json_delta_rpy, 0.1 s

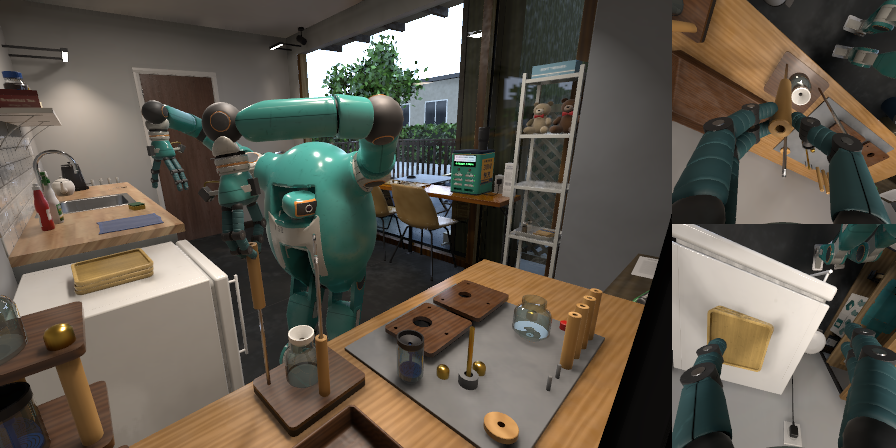R 249 -421 1158, 0 -1 -100, 0 100 -1, 126, tips 0 -75 146, 12 74 147, -12 74 147. L 508 175 1101, 1 14 -99, -98 -17 -4, 13, tips 0 15 145, 12 -15 146, -12 -16 146. Base. Camera 946 603 1315, -84 -46 -28, -47 88 -5

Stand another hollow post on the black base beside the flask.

{"left": {"position": {"x": -0.2, "y": -0.6, "z": -18.1}, "rotation": {"roll": 4.2, "pitch": 0.6, "yaw": 0.0}, "grip": 0.00}}
